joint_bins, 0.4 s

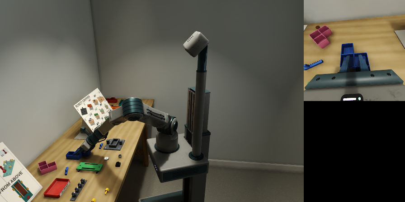R joints -47 52 -62 125 142 29 79, 620 -77 32, 70 -27 -67, -37 -93 -1, 26. Torso joints 479. Base. Camera 416 1083 771, -22 -91 -35, -97 24 -2

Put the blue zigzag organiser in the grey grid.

128 129 128 128 128 128 128 0 128 128 128 128
